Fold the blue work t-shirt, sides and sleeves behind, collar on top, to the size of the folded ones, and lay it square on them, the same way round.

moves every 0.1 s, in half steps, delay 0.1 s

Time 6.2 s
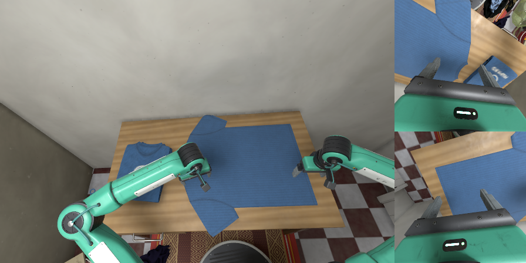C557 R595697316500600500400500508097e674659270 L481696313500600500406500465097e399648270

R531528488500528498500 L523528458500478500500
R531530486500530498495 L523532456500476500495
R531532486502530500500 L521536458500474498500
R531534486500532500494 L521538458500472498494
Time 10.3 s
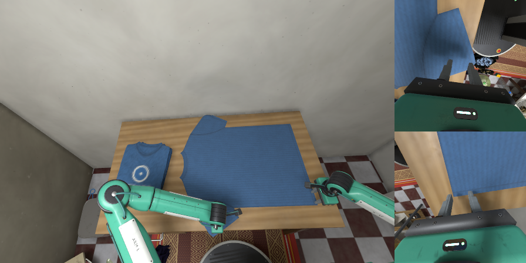C557 R620750307500600500498500600039e687687243 L499750281499600500501500400039e415658288

R498530500 L500532502
R498532502 L500532500
R498530502 L500530500e503512508
R500524500 L498526502e504508506
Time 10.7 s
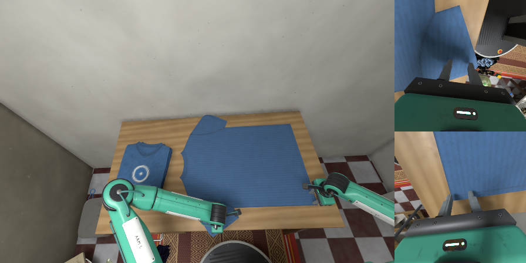C557 R620757308500600500498500600039e687687245 L499757282499600500501500400039e417663290

R500520498 L498520500
R498514498 L498514498
R498508500 L500510498
L500506498
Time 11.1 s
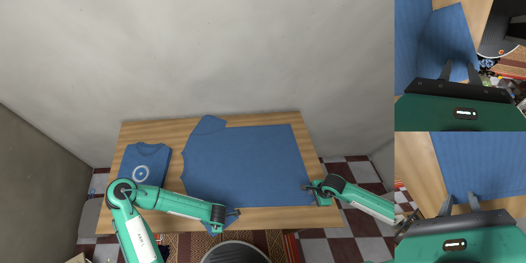C557 R620761308500600500498500600039e686687246 L499761282499600500501500400039e417665291

R500502498
hold
hold
hold
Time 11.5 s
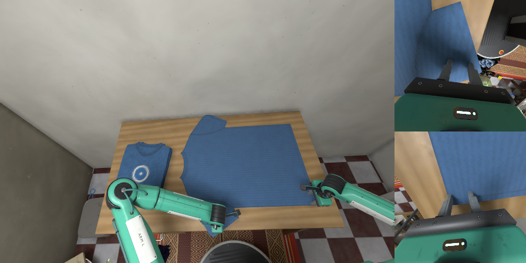C557 R620761308500600500498500600039e686687246 L499761282499600500501500400039e417665291

R498504498 L498506498
R498508498 L498510498
hold
hold
hold
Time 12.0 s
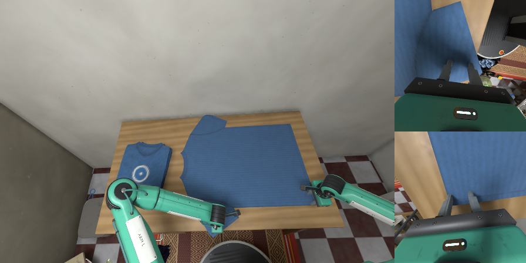C557 R620762308500600500498500600039e686687246 L499761282499600500501500400039e417665291

R498504498500502500492 L500508498500500498492
hold
R500504496498500500490 L498508498
R500504496
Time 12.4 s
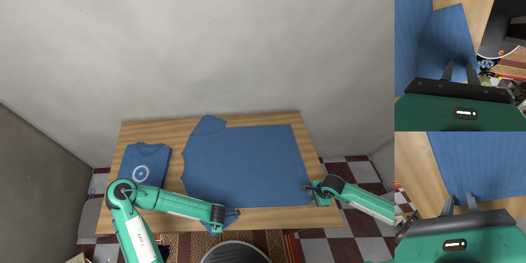C557 R620762308500600500498500600024e686687246 L499761282500600500501500400031e417665291

L498508498500500500492
hold
hold
hold
R500504496500500498494 L498508498500500500493
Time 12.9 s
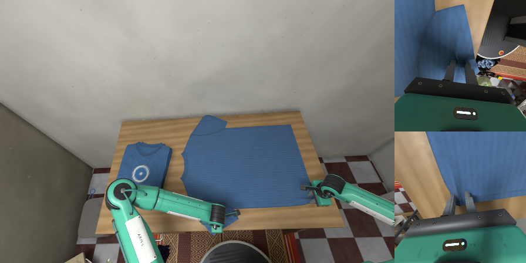C557 R620762308500600500498500600023e686687246 L499761282500600500501500400024e417665291

hold
hold
hold
R498504498500500500492 L498508498500498502492
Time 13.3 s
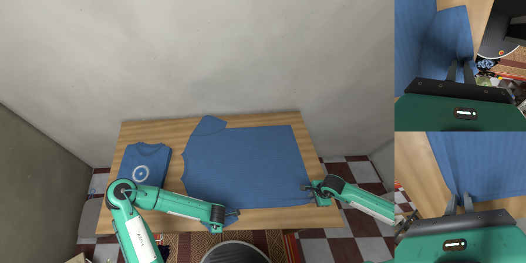C557 R620762308500600500498500600018e686687246 L499761282500600500501500400018e417665291

hold
L498508498500500500500
hold
R500504496498500500495 L498508498500500500495
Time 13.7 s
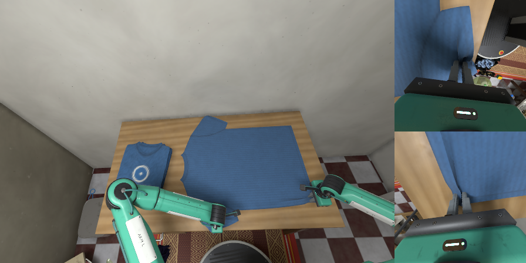C557 R620762308500600501498499600010e686687246 L499761282500600500502500400010e417665291

R500504496498500500495 L498508498500500500495
hold
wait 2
L498508498500500500490
hold
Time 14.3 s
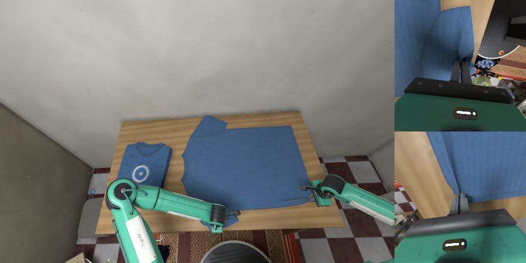C557 R620762308500600500498500600003e686687246 L499761282500600500502500400004e417665291

hold
hold
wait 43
R498496498498500500500 L498492498498500500500
R498488500496500500500 L498474500494500500500
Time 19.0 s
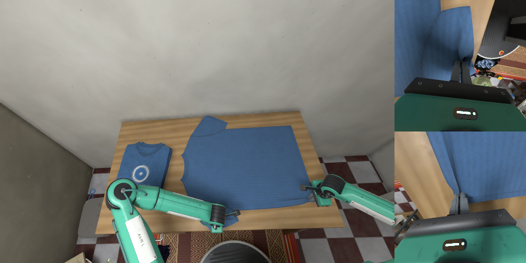C557 R620761308500600500498500600003e686687246 L499761282500600500502500400004e417665291

R500484502494500498500 L498462504492500501500
R498482500492500499500 L499456508492500501500
R498480504490500501500 L499452514492500499500
R499478508490500501500 L498448522490500499500e489470483
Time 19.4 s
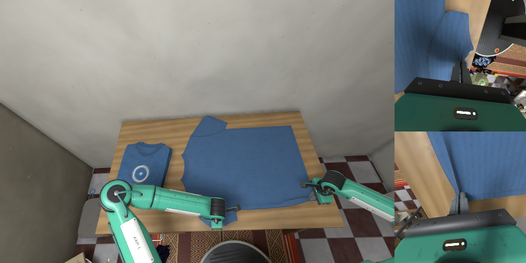C557 R620757309500600493498507600003e686685249 L499750285500600493502493400004e414660287

R499478512490500499500 L496446532490500501500
R499478516488500499500 L499444542488500501500
R497478520488500499500 L498446554488500501500
R498478526488500499500 L497450564488500499500
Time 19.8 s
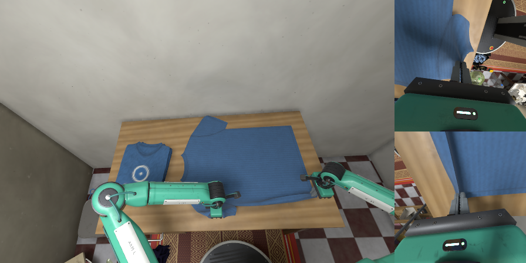C557 R620752313501599484498516599003e684682256 L499738295500599485502485401004e412655285

R498482530486500501500 L498456576486500499500
R496484532486500501500 L498462586486500501500
R497488536486500499500 L497472594486500501500e536506523
R499492538486500499500 L497484596486500499500e542512529
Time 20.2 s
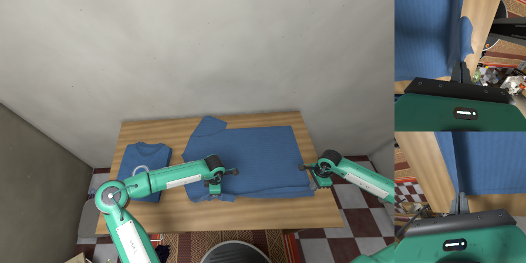C557 R620748321500596474498526596003e680678266 L498729314500596473502473404004e417656288

R499496538486500499500 L497496598486500499500
R497502538484500499500 L497508598486500501500
R497506536486500499500 L497522596488500501500
R499510534486500501500 L499532588488500501500
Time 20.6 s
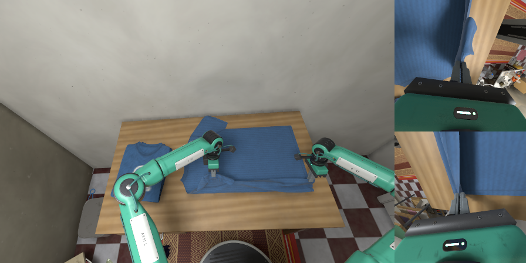C557 R619748330501593462499538593003e673675278 L498729336501593462502462408004e429663296

R498512530486500501500 L498540578488500501500
R498516526488500499500 L497546568488500501500
R497518520488500499500 L498552556490500501500
R499518516488500499500 L497556546490500501500
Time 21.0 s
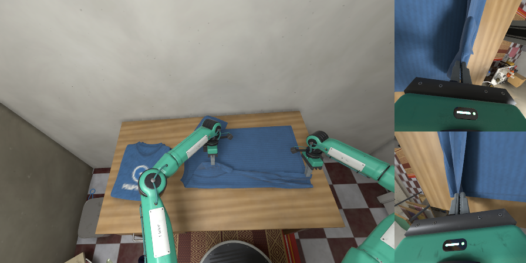C557 R619751336501588453499547588003e667675287 L498739353501588453502453412004e445675303

R499518512490500499500 L497556536490500501500
R499518510492498501500 L498554526490500501500
R498516504492500501500 L499550516492502501500
R498514502492500499500 L499546508494502502500
